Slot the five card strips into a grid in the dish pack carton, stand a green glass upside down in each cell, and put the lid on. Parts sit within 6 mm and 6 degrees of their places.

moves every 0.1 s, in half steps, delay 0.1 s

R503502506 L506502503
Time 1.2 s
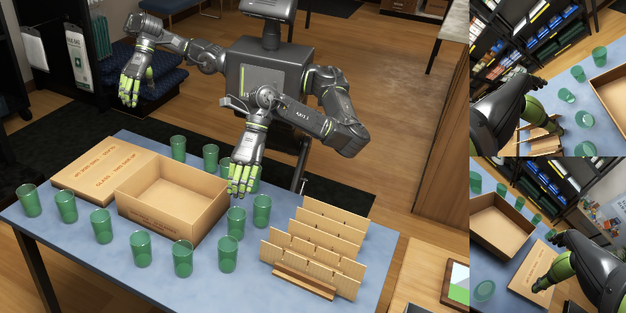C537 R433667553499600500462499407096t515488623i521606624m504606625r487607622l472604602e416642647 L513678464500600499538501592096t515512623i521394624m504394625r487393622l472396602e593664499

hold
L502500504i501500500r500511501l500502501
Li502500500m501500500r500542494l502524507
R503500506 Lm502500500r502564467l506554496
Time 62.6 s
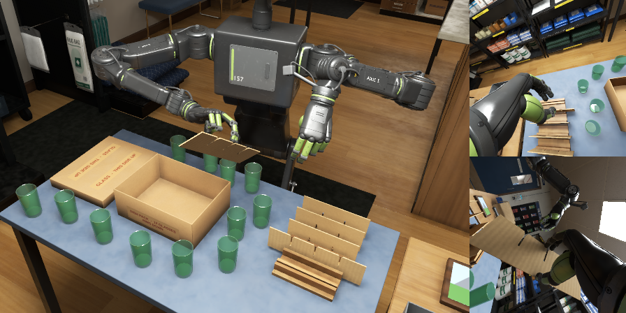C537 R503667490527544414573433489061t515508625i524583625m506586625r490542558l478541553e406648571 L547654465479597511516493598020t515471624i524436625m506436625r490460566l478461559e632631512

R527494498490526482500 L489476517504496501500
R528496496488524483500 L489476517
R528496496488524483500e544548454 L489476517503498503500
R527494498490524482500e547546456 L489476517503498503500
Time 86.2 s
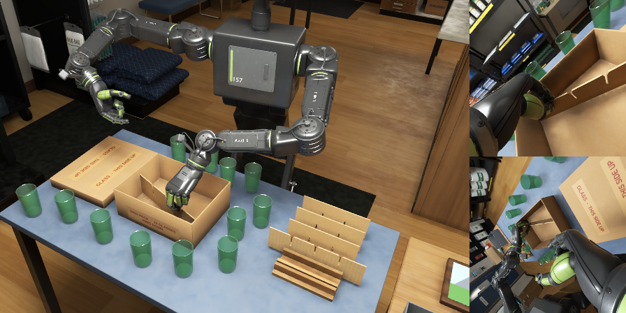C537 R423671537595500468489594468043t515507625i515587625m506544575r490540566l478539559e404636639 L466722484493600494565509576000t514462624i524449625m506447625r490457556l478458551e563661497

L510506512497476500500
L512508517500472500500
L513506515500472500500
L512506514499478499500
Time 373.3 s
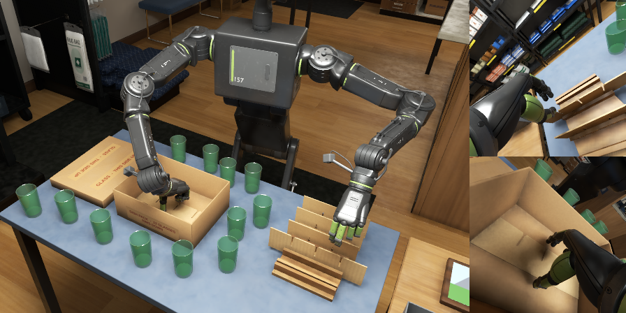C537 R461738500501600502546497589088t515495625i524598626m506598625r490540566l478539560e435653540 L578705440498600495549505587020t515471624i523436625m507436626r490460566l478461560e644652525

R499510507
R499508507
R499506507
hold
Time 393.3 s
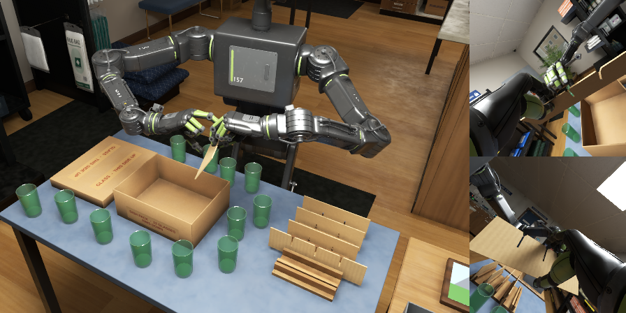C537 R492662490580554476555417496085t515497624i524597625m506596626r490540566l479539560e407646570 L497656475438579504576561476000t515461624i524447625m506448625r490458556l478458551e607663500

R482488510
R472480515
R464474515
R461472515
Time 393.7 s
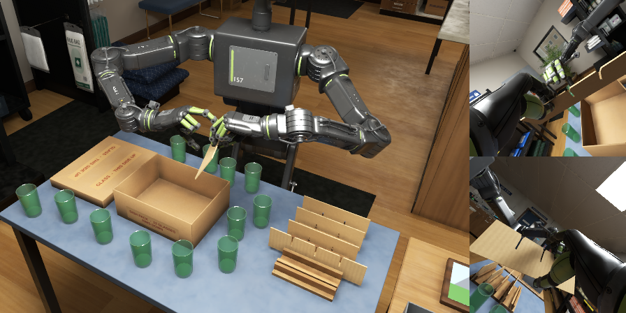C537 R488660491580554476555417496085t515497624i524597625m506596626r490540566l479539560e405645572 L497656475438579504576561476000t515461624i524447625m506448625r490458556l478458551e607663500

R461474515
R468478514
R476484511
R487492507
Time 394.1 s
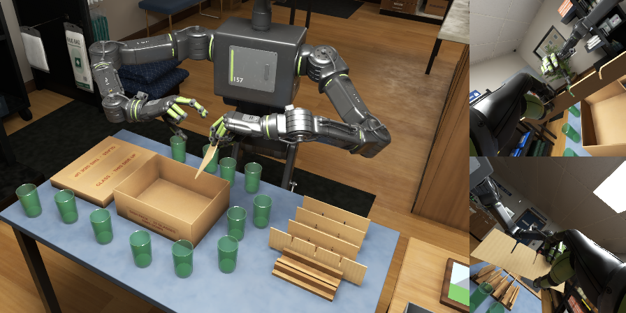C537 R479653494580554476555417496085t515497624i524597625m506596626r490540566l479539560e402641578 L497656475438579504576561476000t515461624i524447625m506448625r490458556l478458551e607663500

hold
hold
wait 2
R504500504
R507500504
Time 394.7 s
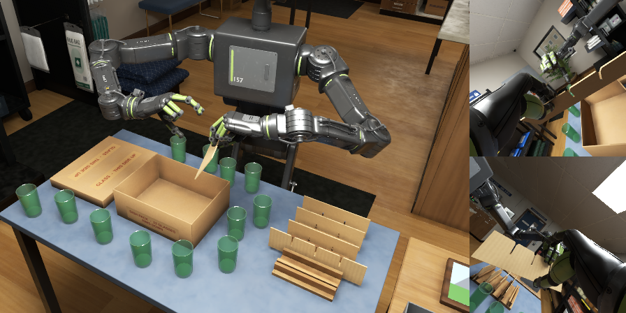C537 R478653494580554476555417496085t515497624i524597625m506596626r490540566l479539560e402641578 L497656475438579504576561476000t515461624i524447625m506448625r490458556l478458551e606663500

hold
hold
R500502506t500501500i500499500
R486508512497496503500t500512500i500488500m500489500
R469518518495488509500
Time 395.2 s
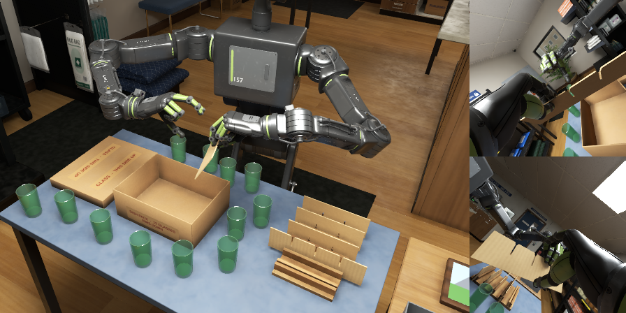C537 R478653495580555476555417496084t515497624i524596626m506596626r490540566l479539560e402641579 L497656475438579504576561476000t515461624i524447625m506448625r490458556l478458551e606663500

R450528527493482516500t500511500i500489500m500489500
R436536533491478519500t500511500i500489500m500488500 L502502504
R430540536491476519500t500510500i500488500m500488500 L494508506501494496500
R432542537492474520500t500510500i500488500m500487500 L485518510505486491500
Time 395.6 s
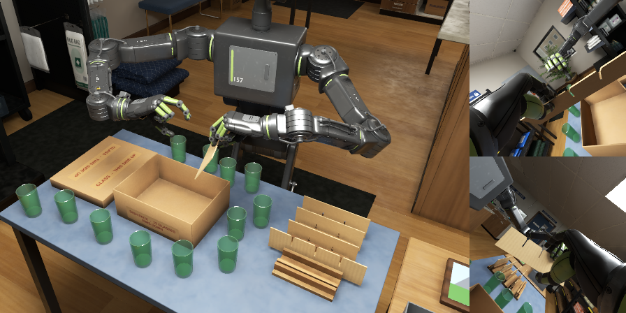C537 R466660500577562483564424510052t515513625i524580626m506580626r490540566l479539560e402641580 L497656475439579504576561477000t515461624i524447625m506448625r490458556l478458551e607663500

R432540537491474521500t500509500i500494500m500494500 L473530513507478487500
R433540539491474521500t500500499i500499500m500499500e517496456 L468540514507472484500
R433540539491474521500t500503499i500496499m500496499r500500499l500500499 L465542516509468484500
R432540537491474521500t500503500i500498500m500497500r499500500l500500499 L465542516509468484500
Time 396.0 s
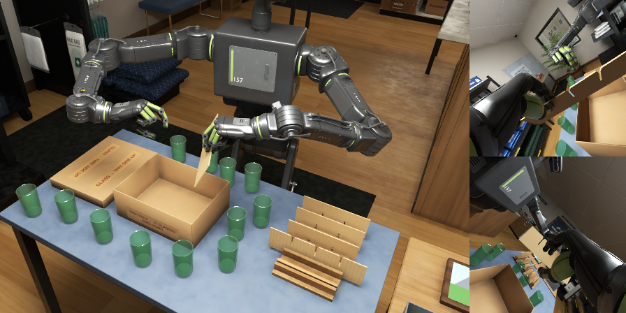C537 R449669508569572492571436528037t515520624i524572626m506572626r490540566l479539560e402640579 L491664477447585498585553494000t515461624i524447625m506448625r490458556l478458551e606659499

R433540539491476521500t500503500i500498500m500497499r500500499 L464542515508468483500
R436542538491476521500t500506500i500497500m500497499r500500497l500501498 L464542515509468481500
R435542540491474521500t500501500i500499500m500499500r500500501l500500501 L462542517511468483500
R437540537491474521500t500505499i500497499m500498499r500500499l500500499e524492446 L464542515509468484500t500489497i498506498r500499499e457506490
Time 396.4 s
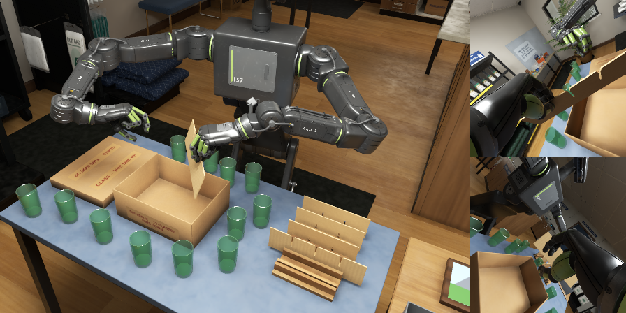C537 R435677514559581497574448543030t515524624i524569625m506568625r490540565l479539558e402640578 L484672479458591494589542515000t515461624i524447625m506448625r490458556l478458551e601657497

R447534533493478519500t500499500i500502500m500502500r500500502l500500501e530468440 L471538514508472486500e437506490
R456526529493482516500m500502500e532458437 L476530511507478487500
R457522528493484516500m500502501l501500501e535464437 L479530510505480489500
R451526531493480519500e535480440 L475532512507476487500
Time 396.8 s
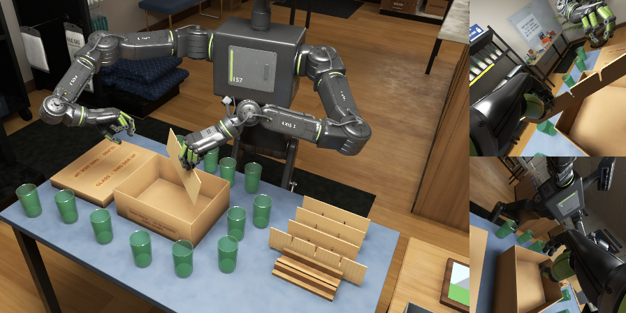C537 R420686521548588501570461559029t515525624i524569625m506569625r490540566l478539559e405629575 L476681481471595493588530538000t514461624i523447625m506448625r490457556l478458551e587658495

R444532535492478520500e527504446 L466540515509472484500
R457528531495484514500e521520454 L464546515508470483500
R477516522497492509500 L464544515508470483500
R493506513500496506500 L472534512507474487500
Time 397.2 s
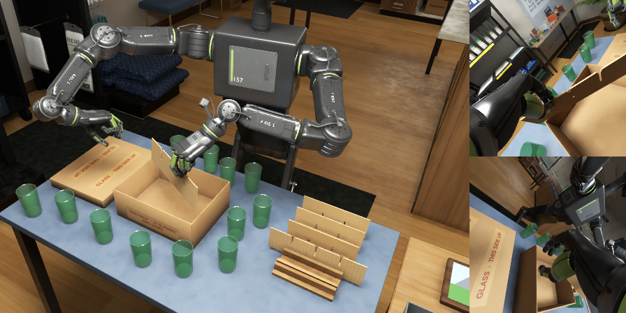C537 R410692526538592501566472570030t515525624i524569625m506569625r490540566l479539559e406627573 L470689483482598494581518555000t514461624i523447625m506448625r490457555l478458551e576659495

L482524510505482491500
L494514506503490494500
L502506504
hold
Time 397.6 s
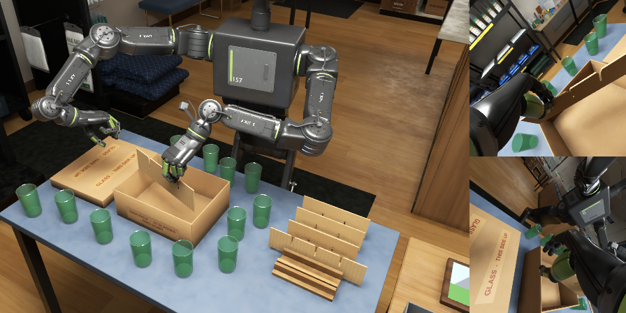C537 R408693527536593502565473571030t515525624i524569625m506569625r490540566l479539559e406627573 L465695484491600496573509568000t514461624i523447625m506448625r490457555l478458551e565660496

hold
L503504503503500500500
L504510501506500500500
L506520503504500501500
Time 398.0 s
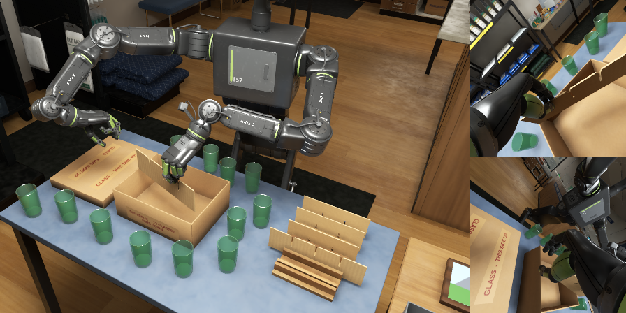C537 R408693527536593502565473571030t515525624i524569625m506569625r490540566l479539559e406627573 L465695484491600497573508568000t514461624i523447625m506448625r490457555l478458551e565660496

L506528503504500501500
L506540503
L503550503
L503560503
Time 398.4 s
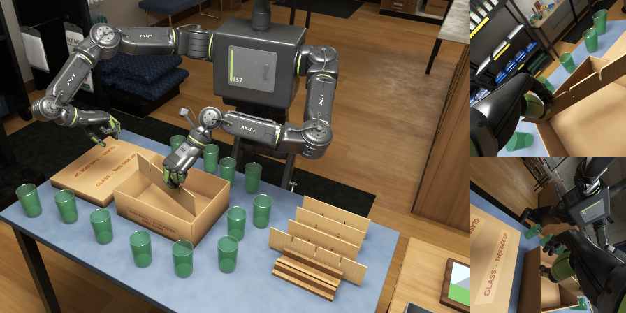C537 R409693527536593502565473571030t515525624i524569625m506569625r490540566l479539559e406627573 L465703484491600500573507568000t514461624i523447625m506448625r490457555l478458551e566665498

L503562503
L504564504
L504560504e489524512
L503548506e488516510
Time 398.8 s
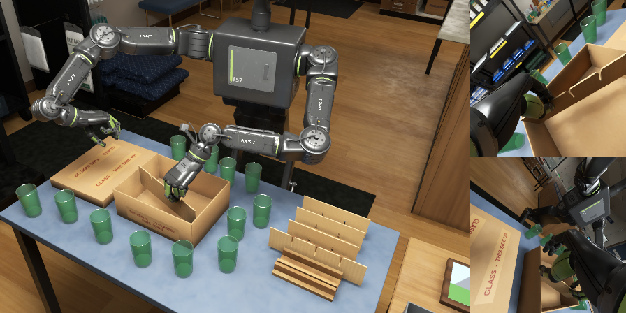C537 R409693527536593502565473571030t515525624i524569625m506569625r490540566l479539559e406627573 L465716484491600500573507568000t514461624i523447625m506448625r490457555l478458551e567672500

L503532503
L504518504
L504506504
hold
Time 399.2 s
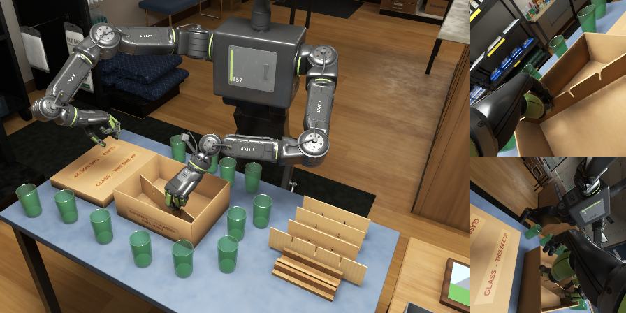C537 R408693527536593502565473571030t515525624i524569625m506569625r490540566l479539559e406627573 L465722484491600500573507568000t514461624i523447625m506448625r490457555l478458551e567674501

hold
R521506495497496506500t500504500i500495500m500495500 L504502507499492499500
R538514481495490509500e523530447 L506504508499484499500
R550520470495486511500t500504500i500495500m500495500e525540441 L509506511500480500500
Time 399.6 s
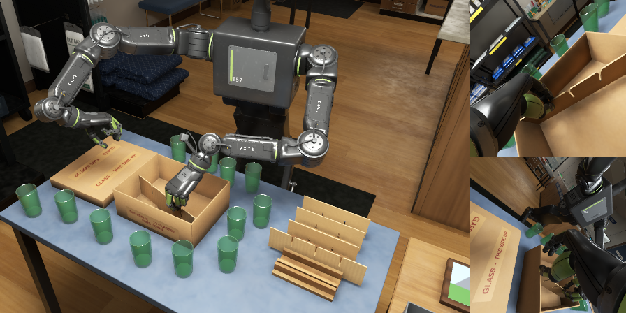C537 R412694524533594501563477574024t515527624i524566625m506566625r490540566l479539559e406627572 L466722485491600499569507572000t514461624i523447625m506448625r490457555l478458551e566675502

R557526463495484514500t500503500i500496500m500497500e535534431 L512506511500478500500
R561526459493482516500t500501500i500499500m500499500 L509506511500480500500
R563524460492482514500t500503499i500498499m500497499r500500499l500500499 L507506510500482500500
R561526462492482514500t500502500i500499500m500499500r500500501l500500501 L507506510500484500500t501488495i499504498
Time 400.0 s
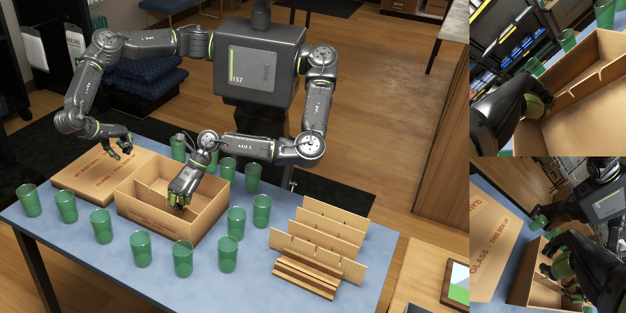C537 R424700514523597500555487583018t515530624i524563625m506563625r490540566l479539559e411628564 L467724486491600498557507582000t514461624i523447625m506448625r490457555l478458551e565678504

R558526462492484514500t500502500i500498500m500498500r500500499l500500499 L506504508499486499500
R546530472495488511500t500504499i500498499m500498499r500500497l500500498 L504502507499492499500
R532536484496492507500t500498500i500501500m500501500r500501500l500499500 L503502506
R520540494t500499501r500500501l500500501 L502502504500498500500
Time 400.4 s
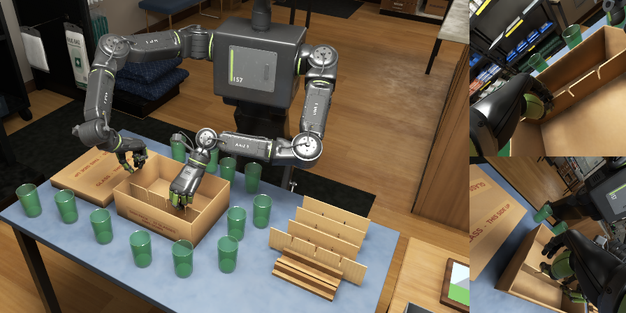C537 R433706507515599498548494588013t515533623i524560624m506561625r490540564l479539558e416629557 L467724487491600497551507585000t515461624i523446625m506448625r490457555l478458551e563679504

R514542500i500502501e531556458
R511536503e530556460
R509528503e530550462
R506514503
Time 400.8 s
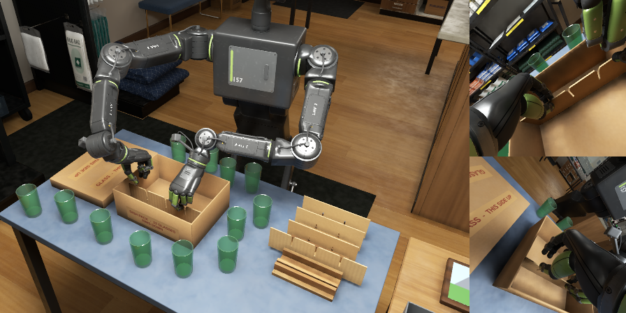C537 R435715505515599498547495588017t515531625i524563625m506563625r490540566l478539559e418636554 L467724487491600497551507586000t515461624i523446625m506448625r490457555l478458551e563679505

hold
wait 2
R502500507
Lt500489496
hold
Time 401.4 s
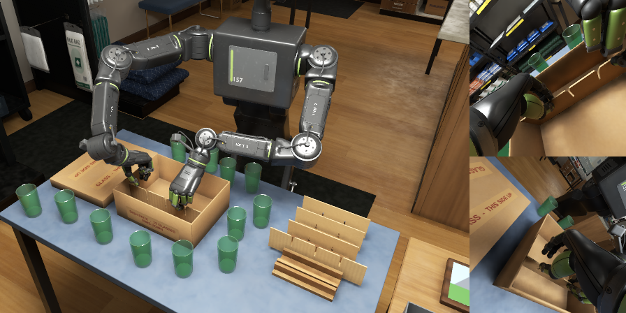C537 R436716505515599497547495588017t515531625i524563625m506563625r490540566l478539559e418636554 L467724487491600497551507586000t514461624i523446625m506448625r490457555l478458551e563679505

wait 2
R502502504501500501500 L504502504499502501500
R502504504 L506502506497504500500
R503506506 L506504506497504500500
R503506506 L504502504497504500500
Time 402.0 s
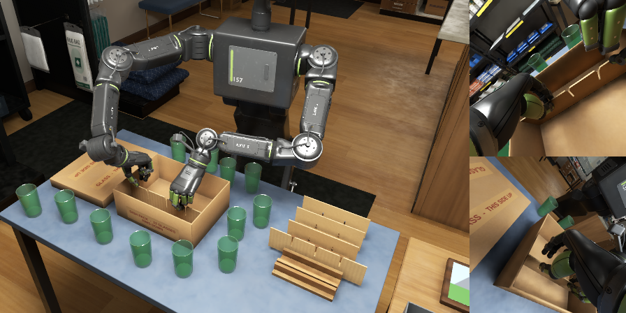C537 R436717505515599498547494588017t515531625i524563625m506563625r490540566l478539559e418637553 L468724487491599495552509585000t514461624i523446625m506448625r490457555l478458551e564679504

R502508504 L504502504497504500500
R502508504500500503500
R503514506
R503520506 L503502503
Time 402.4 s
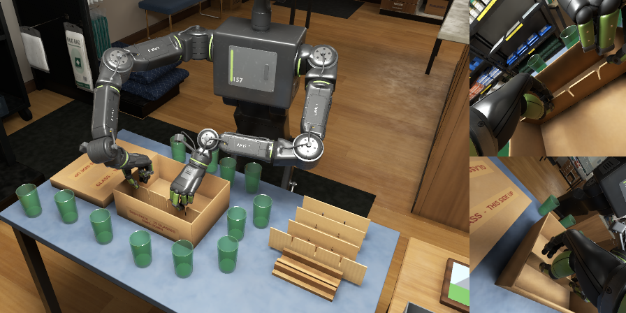C537 R435719505514599498547495588017t515531625i524563625m506563625r490540566l478539559e419638552 L468725487491599494554510584000t514461624i523446625m506448625r490457555l478458551e564679504

R502522507
R503522508
R504520507
R503518506
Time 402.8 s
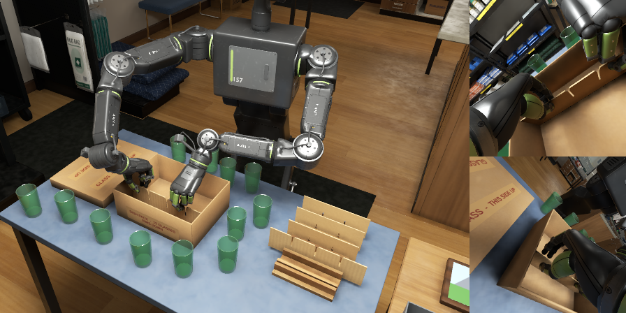C537 R435724505515599498547495588017t515531625i524563625m506563625r490540566l478539559e420641551 L468725487491599494554510584000t514461624i523446625m506448625r490457555l478458551e564679504

hold
hold
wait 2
L504502504
hold
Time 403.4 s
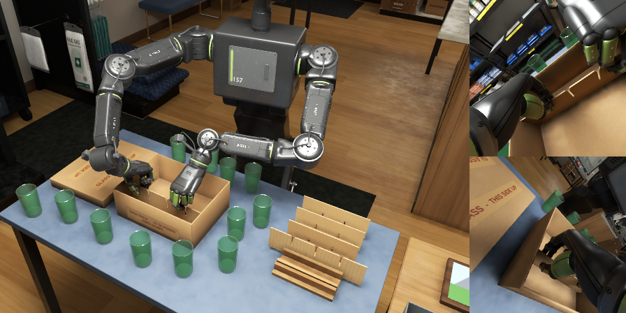C537 R435725505515599498547495588017t515531625i524563625m506563625r490540566l478539559e420642551 L468725487491599494554510584000t514461624i523446625m506448625r490457555l478458551e564679504

hold
Lt500492498i500504499m500505498
Lt500497499i500501499m500502499
L502502504t500501500i500499500m500499500
Lt500502500i500497500m500497500
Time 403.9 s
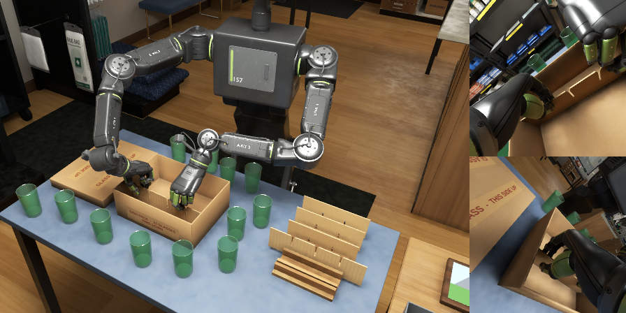C537 R435725505515599498547495588017t515531625i524563625m506563625r490540566l478539559e420642551 L468725487491599494554510584000t515462624i523446625m506447625r490457555l478458551e564679505

Lm500498500
Li500499500
Lm500498500r500501502l500501501
Li500499500m500497500r500502506l501503503
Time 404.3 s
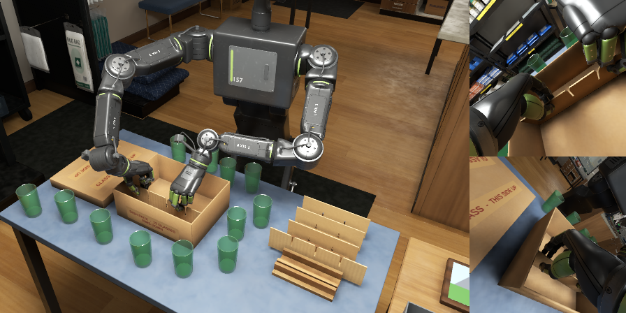C537 R435725505515599498547495588017t515531625i524563625m506563625r490540566l478539559e420642551 L468725487491599494554510584004t514463624i523444625m506445625r490458556l478458551e564679505

Lr500501504l500501504
Lr500501503l500501503
Lr500501505l500499504
L503498503l501501504
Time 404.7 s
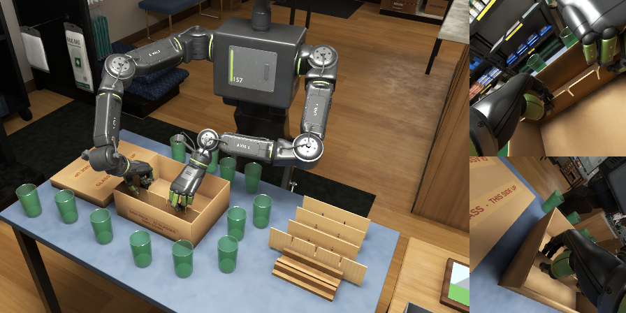C537 R435725505515599498547495588017t515531625i524563625m506563625r490540566l478539559e420642551 L468725487491599494554510584006t514463624i523443625m506442625r490459560l478460555e564679505

Lr500500504l501501504
L503496503
L503494503r500500501
L503494503
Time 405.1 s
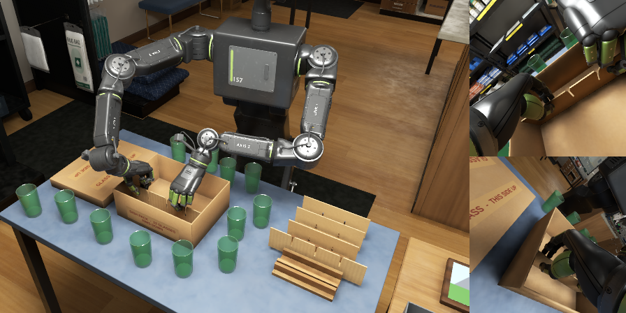C537 R435725505515599498547495588017t515531625i524563625m506563625r490540566l478539559e420642551 L468724487491599494554510584006t514463624i523443625m506442625r490460565l479461559e564679504

L504494504
L504494504
L504496501
L503496503
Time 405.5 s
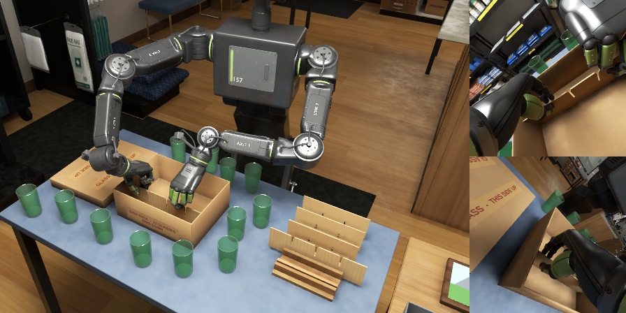C537 R435725505515599498547495588017t515531625i524563625m506563625r490540566l478539559e420642551 L468723487491599495554510584006t514463624i523443625m506442625r490460566l479461559e564679504

L503496503
L503496503
L503496503
hold
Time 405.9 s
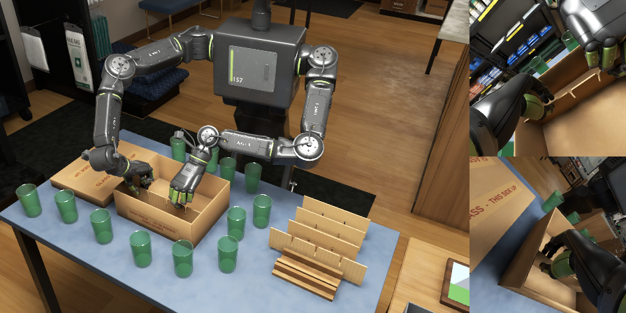C537 R435725505515599498547495588017t515531625i524563625m506563625r490540566l478539559e420642551 L468722487491599495554510584006t514463624i523443625m506442625r490460566l479461559e564678504

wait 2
L502500504
L503496503
L503492503
L504490504
